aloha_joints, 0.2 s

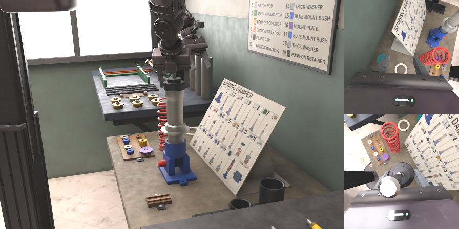R joints 90 38 -121 107 -34 -1 -109, 432 -39 317, 5 46 -89, 99 -12 0, 68. L joints 69 66 -98 81 -36 20 -131, 545 315 301, 30 -51 -81, -86 -50 0, 66. Torso joints 944. Base. Camera 424 -1138 575, 0 95 -31, 100 -1 -3
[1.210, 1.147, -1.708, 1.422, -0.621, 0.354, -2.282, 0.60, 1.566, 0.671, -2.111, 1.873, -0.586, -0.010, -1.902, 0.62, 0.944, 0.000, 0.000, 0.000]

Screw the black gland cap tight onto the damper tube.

[1.211, 1.147, -1.707, 1.423, -0.623, 0.354, -2.282, 0.60, 1.519, 0.703, -2.075, 1.958, -0.578, -0.234, -1.628, 0.51, 0.944, 0.000, 0.000, 0.000]
